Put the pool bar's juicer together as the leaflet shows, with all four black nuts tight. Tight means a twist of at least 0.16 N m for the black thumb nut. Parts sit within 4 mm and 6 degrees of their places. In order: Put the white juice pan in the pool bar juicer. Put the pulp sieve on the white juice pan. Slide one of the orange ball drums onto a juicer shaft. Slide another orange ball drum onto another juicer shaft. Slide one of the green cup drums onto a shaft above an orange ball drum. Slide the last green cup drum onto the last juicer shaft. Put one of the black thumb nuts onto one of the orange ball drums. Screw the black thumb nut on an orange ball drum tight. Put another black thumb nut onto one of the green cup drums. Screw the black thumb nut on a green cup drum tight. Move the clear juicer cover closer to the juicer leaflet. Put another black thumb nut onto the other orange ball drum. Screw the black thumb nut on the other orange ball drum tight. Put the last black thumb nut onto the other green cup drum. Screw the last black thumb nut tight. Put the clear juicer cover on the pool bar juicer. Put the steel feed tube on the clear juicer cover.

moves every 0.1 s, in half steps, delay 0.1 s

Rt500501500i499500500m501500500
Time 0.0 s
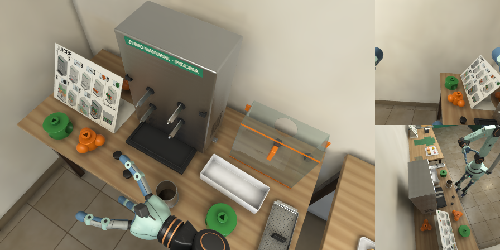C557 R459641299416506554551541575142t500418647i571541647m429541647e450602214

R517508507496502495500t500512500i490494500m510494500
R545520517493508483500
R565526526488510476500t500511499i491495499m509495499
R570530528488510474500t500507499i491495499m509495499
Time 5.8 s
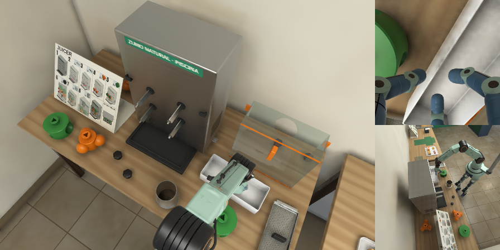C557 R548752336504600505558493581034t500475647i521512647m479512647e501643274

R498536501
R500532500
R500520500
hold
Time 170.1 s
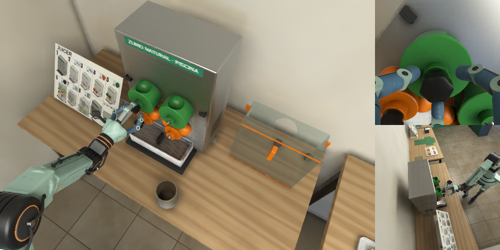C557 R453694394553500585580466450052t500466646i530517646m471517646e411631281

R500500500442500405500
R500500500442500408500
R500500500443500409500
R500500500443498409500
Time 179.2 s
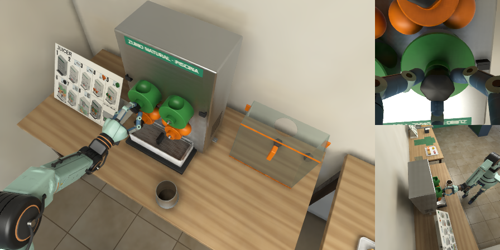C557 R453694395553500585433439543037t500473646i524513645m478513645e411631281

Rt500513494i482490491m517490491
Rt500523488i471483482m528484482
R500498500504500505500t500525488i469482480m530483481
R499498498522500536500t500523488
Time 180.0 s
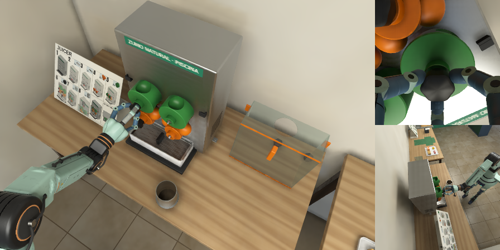C557 R454694395553500585472406518033t500475645i522512645m480512645e412631281

R497498500552502584500
R497498500552502582500
R497498500552500582500
R497498500552500582500
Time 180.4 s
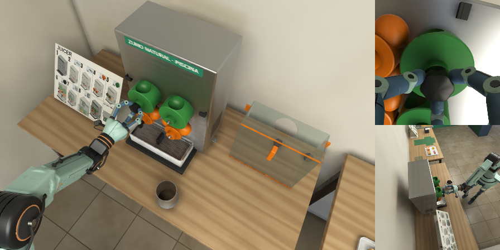C557 R454694395553501585534408479033t500475645i522512645m479511645e411631281

R497498500552502584500
R497496500552502584500
R497496500553502583500
R497496500553502583500
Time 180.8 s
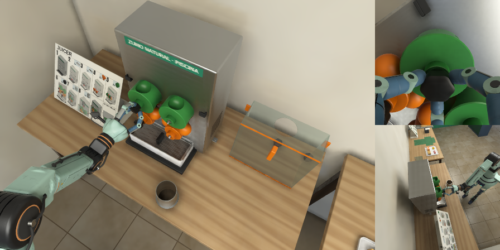C557 R454694395553501585578460452033t500475645i521512645m479511645e411631281

R497496497549500579500m530484481
R497496497531500547500
hold
hold
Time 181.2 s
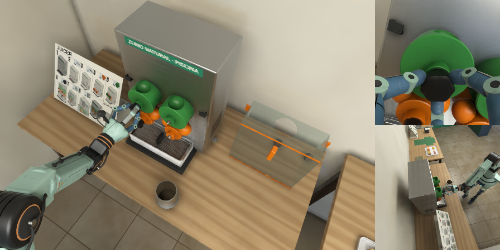C557 R453694395553500585584513448033t500475645i521513645m479512645e411631281

R499496498500500500500
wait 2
R497496497521502532500
R497496497541502565500
R499496498548500577500
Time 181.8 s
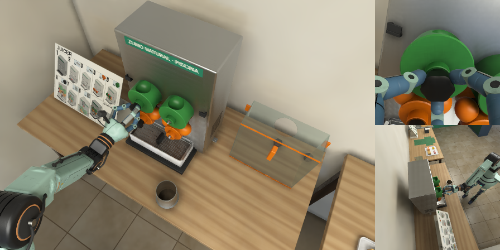C557 R453694395553501585580533450033t500476645i521513645m479512645e411631281

R500496497549500579500
R499496496549502579500
R499496496544502572500t500522490i471482481m530484480
R500496497528502544500
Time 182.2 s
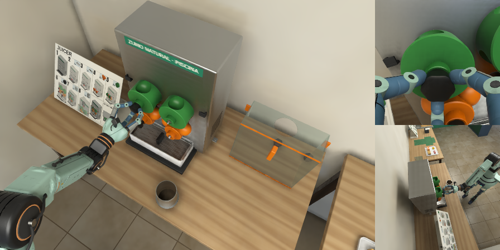C557 R453694395553501585549581469033t500476645i521513645m479512645e411631281

R500496497510502515500
Rt500521490i468484480m527481481
hold
R502496496501500502500
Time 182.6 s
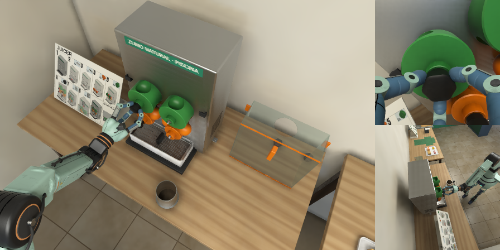C557 R453694395553501585532593479033t500476645i524511645m482515645e411631281

R502496496505500506500i467485479m526480481
R502496496507500512500
Ri466486480m525479481
R503496495504500505500
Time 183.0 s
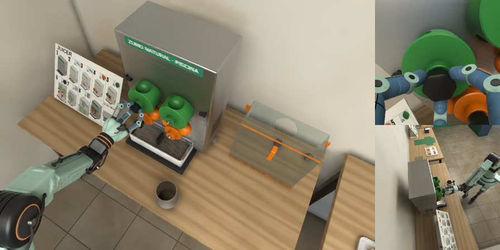C557 R453694395553501585527595482033t500476645i525510645m483515645e411631281

Ri465488480m524477481
Ri464488479
R502496496500502500500t500516493i471490485m519482487
R502498496496502495500t500506498i490496497m507493497
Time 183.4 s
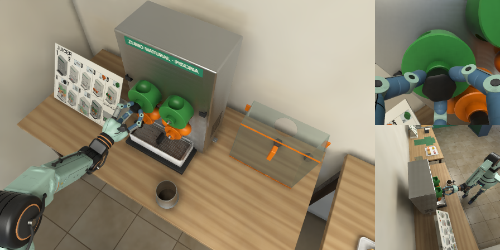C557 R453694395553500585527595483033t500476645i524511645m482515645e411631281

R502498496494500489500t500499500i501500500m499500500
Rt500497500i503501500m498502500
Rt500495500i504501500m497502500
R502500499499500498500t500489501i508505500m491503500
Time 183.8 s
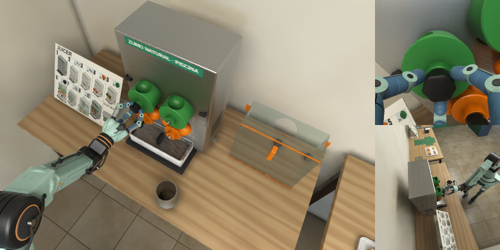C557 R453694395553500585531593480039t500474645i526512646m479517646e411631281

R502500499t500491501i505506500m489503500
Rt500494501i503505500m490501500
Rm495500501
R499502498t500499501m499499501
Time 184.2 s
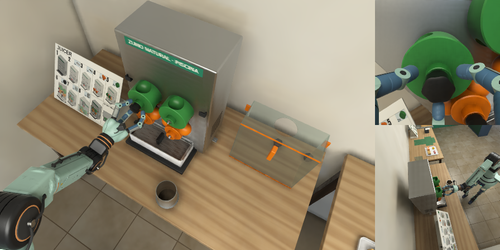C557 R453694394553500585532593480057t500464646i532517646m468519646e411631281

R496502495i500501501
R494500492t500499500
R494498489
R496500493
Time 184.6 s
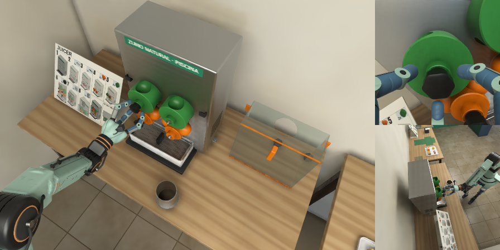C557 R452694393553500585532593480058t500463647i532518647m468519647e411631280

hold
hold
hold
R498502473495500491500t500494500i505503500m495503500
R500504450488498482500t500482500i516509500m484509500
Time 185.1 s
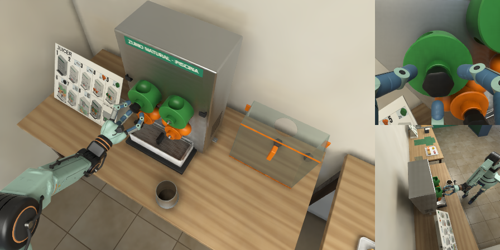C557 R452694393553500585532593480058t500463646i532519647m468519647e411630280

R514502457484498474500t500476500i521512500m479512500
R531504475481498471500
R540506483480498470500
R537506482482498468500
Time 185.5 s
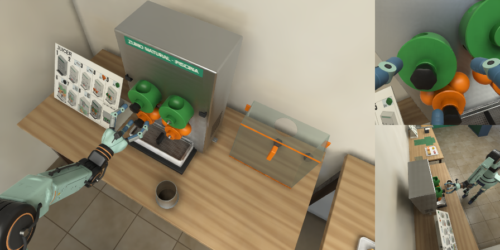C557 R455695384552501585548582470101t500441647i550529647m450529647e412627276

R537504482482498468500
R537504482480498470500
R540506483480498470500
R540506483482498468500
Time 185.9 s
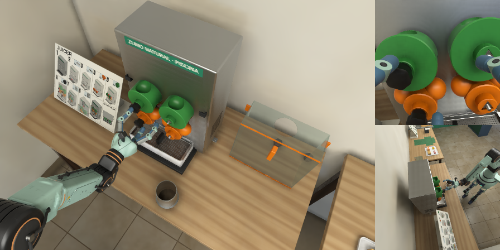C557 R464696380551501586567563460107t500438646i553531647m447531647e416626275

R539506481482498468500
R539506481481498471500
R540506483481498471500
R540506483482498468500
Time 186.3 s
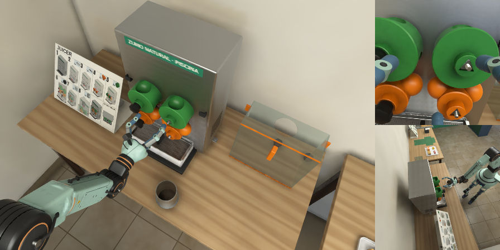C557 R472697376550502587579539454107t500438646i553531647m447531647e421626274

R539506481482498468500
R539504481480498470500
R539504481481498471500
R540504483483496470500
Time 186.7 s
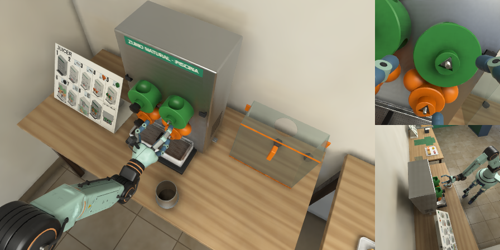C557 R482699372549503587587509451107t500438646i553531647m447531647e426626272

R540506483482496468500
R539506481480498470500
R540506480480498470500
R542506481482496468500
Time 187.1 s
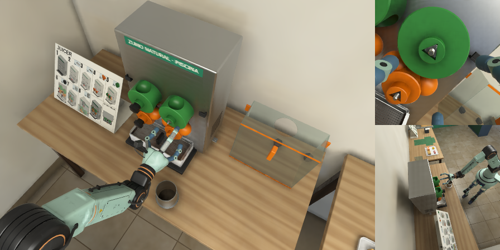C557 R490700368548504588587485453107t500438646i553531647m447531647e430627271

R546506480483498470500
R549508480483498470500
R552508478482498468500
R558510476482500468500
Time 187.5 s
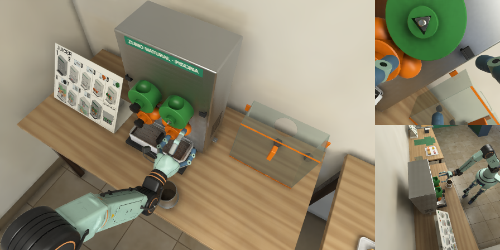C557 R500701364547505588581458459107t500438646i553531647m447531647e435628270

R565512475482500468500
R572512474483500470500
R582514471484504472500
R594518466484506472500
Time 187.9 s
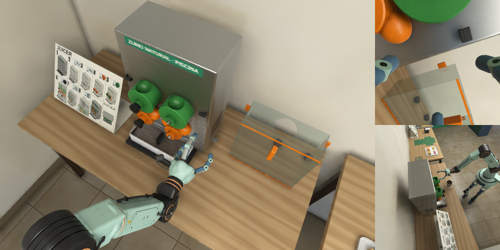C557 R514704358548505588568435467107t500438646i553531647m447531647e443632268

R598520465484504472500
R598520468486504470500
R595518468485504469500
R588516471485502469500
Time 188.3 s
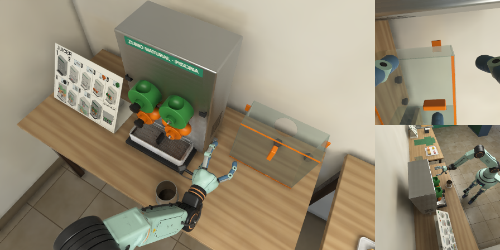C557 R538708350553504585547416475107t500438646i553531647m447531647e457642266

R584512472485502469500
R579512473485502469500
R572510474486500467500
R571510475485500466500
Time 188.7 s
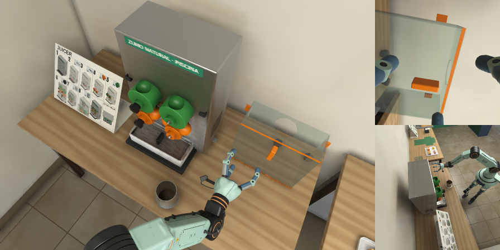C557 R554711345554502584528405484107t500438646i553531647m447531647e465648264

R570510481486500467500
R568510488486500470500
R561506514491500479500
R550502539497500490500
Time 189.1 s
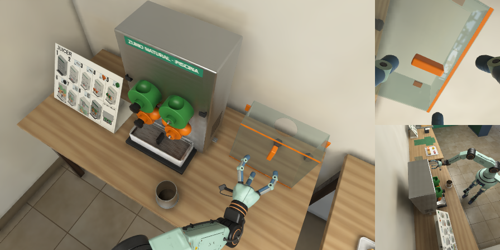C557 R570713341553498585503400495107t500438646i553531647m447531647e474660261

R528502534499500496500
hold
hold
hold
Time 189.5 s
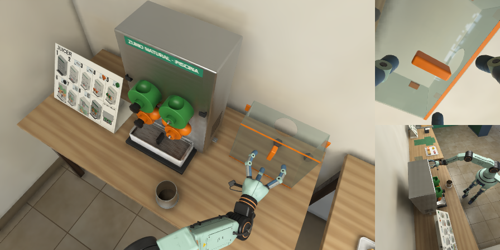C557 R577713347553496585498400497107t500438646i553531647m447531647e477668262

hold
hold
R501500502
hold
hold
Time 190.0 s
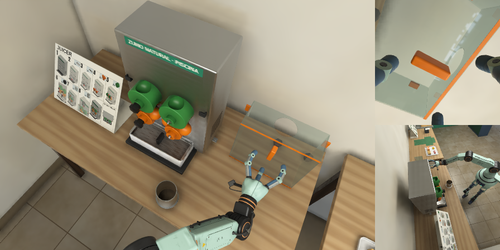C557 R577713347553496585498400497107t500438646i553531647m447531647e477668262

hold
R517498520502500499500
R533494540504500499500
R534498544
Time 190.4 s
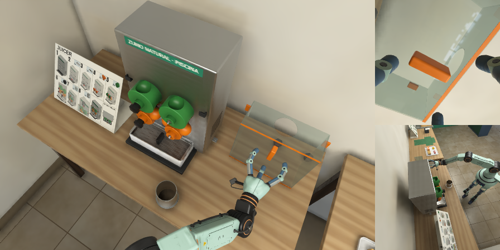C557 R579713350553495585498400496107t500438646i553531647m447531647e478671262

R525498536502500499500
R521498532
R519500529
R511500517
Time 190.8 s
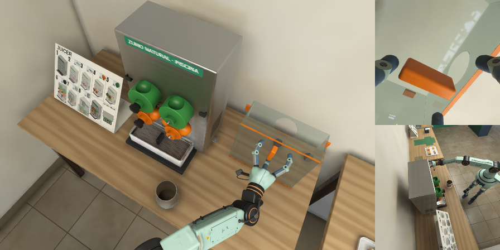C557 R585712358552494585498400495107t500438646i553531647m447531647e480686263

R504500507
hold
hold
Rt500509501i497498500m504498500
R500500500
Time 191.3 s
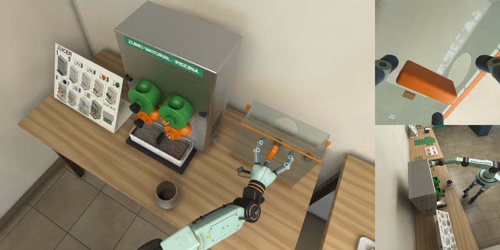C557 R586712359552494585498400495108t500437646i553531647m447531647e481691264

Rt500507500i497498500m504498500
Rt500502500i496498500m504497500
Rt500495500m504497500
Rt500495500i496498500m504497500
Ri496498500m504498500
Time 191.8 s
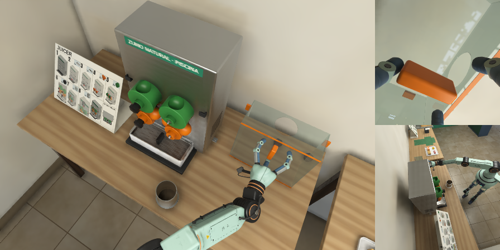C557 R585712359552494585498400495096t500442647i548528647m453527647e481691264

Ri496498500m504498500
Ri496498500m504498500
Ri496498500m504498500
Ri496497500m504498500
Ri496497500m504498500
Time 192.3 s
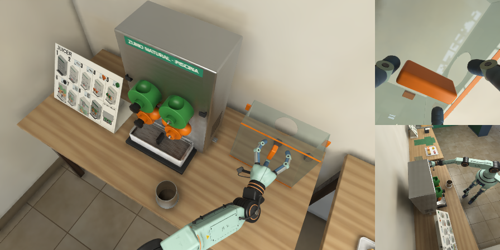C557 R586712359552494585498400494089t500440647i543525647m458524647e481691264

Ri496497500m504497500
Ri496498500m504497500
Ri495498500m504497500
Ri495498500m505498500
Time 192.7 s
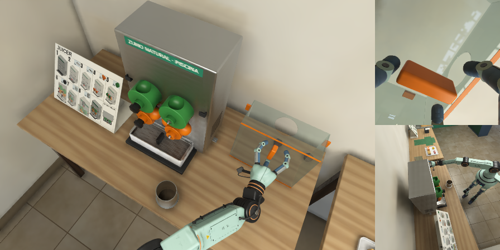C557 R586712359552494585498400494083t500440647i539522647m462522647e481691264

Ri495497500m505498500
Ri495497500m505498500
Ri495497500m505497500
Ri495497500m505497500
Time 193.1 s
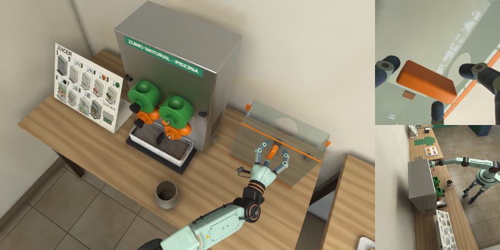C557 R586712359552494585498400494075t500440647i533520647m467519647e481691264

Ri495497500m505497500
Ri495497500m505497500
Ri495497500m505497500
Ri495497500m505497500
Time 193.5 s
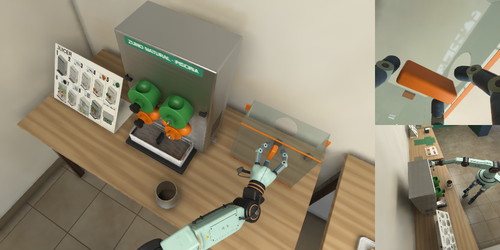C557 R586712359552494585498400494065t500440647i527516647m474515647e481691264

Ri495497500m505497500
Ri495497500m505497500
Ri495497500m505497500
Ri495497500m505497500
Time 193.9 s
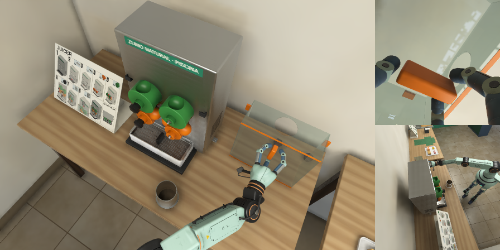C557 R586712359552494585498400494056t500440647i521512647m479512647e481691264

Ri495497500m505497500
Ri495497500m505497500
Ri499499500m505497500
Rm505497500
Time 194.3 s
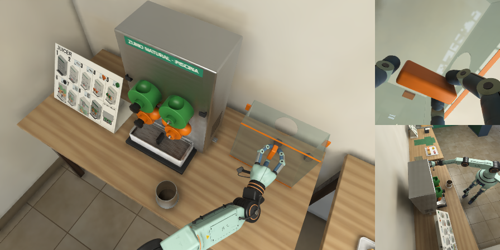C557 R585712359552494585498400494050t500440647i517510648m484509647e481691264

Rt500509500i492495496m507496497
Rt500521499i478488488m519489488
Rt500531495i468482477m529483477
Rt500531494i465481473m532482473
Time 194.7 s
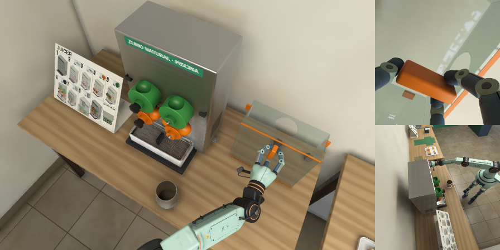C557 R586712359552494585498400495041t500446647i516508647m487507647e481691264

Rm531484474
hold
Rm531485475
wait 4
R500496497
hold
Ri466483474m531487476
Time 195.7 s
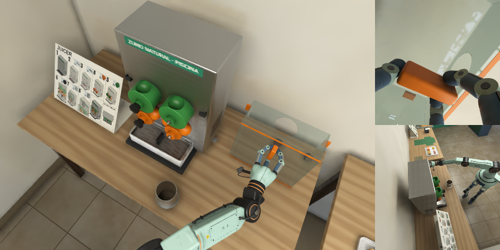C557 R586713359552495585498400495039t500448646i515508646m488505646e481691264

hold
hold
R500482500
R499468498
R499458498
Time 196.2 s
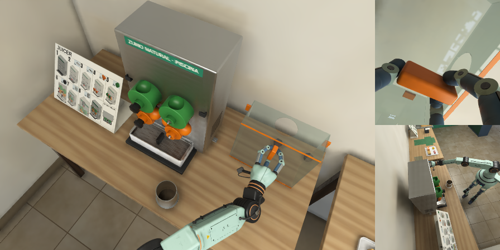C557 R586712359552495585498400495039t500447646i515507646m488505646e481690263

R497458500
R498472501
Ri466484474m532488476
hold
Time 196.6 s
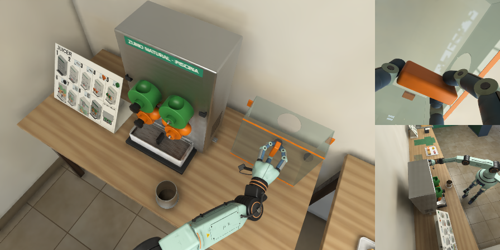C557 R586705359552495585498400495039t500447646i515507646m488505646e480684263

R500496500503500497500
hold
R499496498
R499496498504500499500
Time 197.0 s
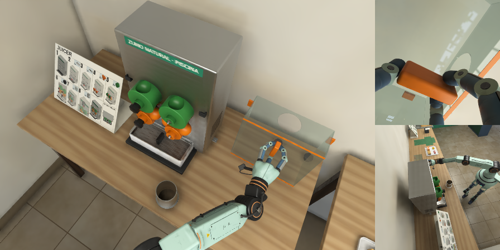C557 R586705359553495585498400495039t500447646i515507646m488505646e480685263

hold
hold
R476472481t500528495i465484473m532489476
R453450459
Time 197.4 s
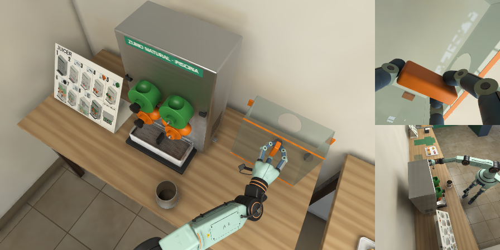C557 R586705359553494585498400494039t500447646i515508646m488505646e480685263

R436440441
R431458435
R428464432
R428466435
